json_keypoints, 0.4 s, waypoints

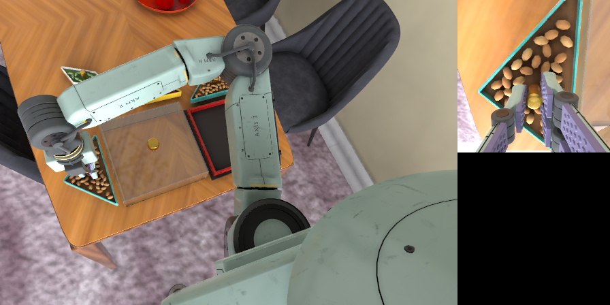R 517 296 833, 0 1 -100, 6 -100 -1, 14. Base. Camera 236 164 1544, 30 -29 -91, -31 -93 19
{"arm": {"points": [516.6, 295.6, 953.4, 515.8, 313.2, 833.5, 517.9, 279.5, 833.3]}, "base": [0.0, 0.0, 0.000]}

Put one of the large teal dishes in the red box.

{"arm": {"points": [520.1, 259.5, 1013.6, 519.7, 270.2, 893.7, 521.0, 249.9, 893.6]}, "base": [-0.1, 0.0, 0.000]}
